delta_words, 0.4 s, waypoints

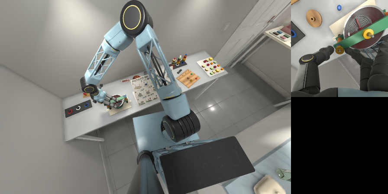R -371 800 355, 0 100 0, 99 0 -16, 31, tips 0 -29 176, 30 119 162, 0 26 178, -30 122 159. Base. Camera 983, 0 89 45, 100 0 0

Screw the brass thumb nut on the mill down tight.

R down 1 cw 1 close 10t500505500i500505495m500494500r500504496 B500500500
